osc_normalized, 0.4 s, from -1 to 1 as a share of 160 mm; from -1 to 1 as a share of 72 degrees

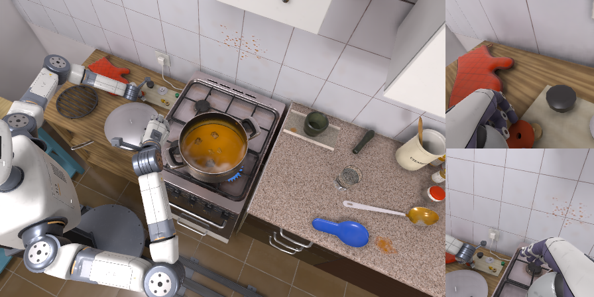R 459 37 433, -14 53 -84, 75 61 26, 96, tips 15 -12 123, 21 106 124, 4 106 125, -13 107 122, -28 104 102. L 523 538 15, 29 5 -96, 19 -98 1, 23, tips 17 -20 107, 17 -72 107, 6 -44 68, -10 -40 60, -21 -40 55. Base. Camera 427 -516 1326, 24 38 -89, 89 -46 5

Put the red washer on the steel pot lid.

[0.000, 0.000, 0.000, 0.000, 0.000, 0.000, -1.00, 0.000, 0.000, 0.000, 0.000, 0.000, 0.000, 0.000, 0.000, 0.000, 0.000, 0.000, 0.000, 0.000, 0.000, 0.000, 0.000, 0.001, 0.070, 0.000, 0.000, 0.000, 0.83, 0.000, 0.000, 0.000, 0.000, 0.000, 0.000, 0.000, 0.000, -0.013, 0.001, -0.008, -0.005, -0.002, -0.005, -0.008, 0.000, 0.000, 0.000]
